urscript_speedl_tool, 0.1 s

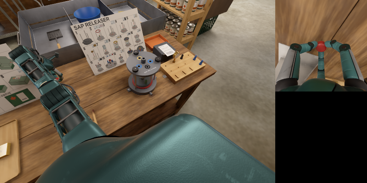R -492 541 433, 0 100 1, 48 0 -88, 24, tips 0 -20 151, 18 10 152, -17 10 152. Base. Head -46 57. Camera 591, 0 84 54, 100 0 0

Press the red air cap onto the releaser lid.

speedl(in_tool([-0.004, 0.007, -0.121, 0.00, 0.00, 0.00]), a=5)
rq_move(239)
set_thumb([0.000, 0.000, 0.000])
set_index([0.000, 0.000, 0.000])
set_middle([0.000, 0.000, 0.000])
set_base([0.000, 0.000, 0.00])
set_head([0.00, 0.00])
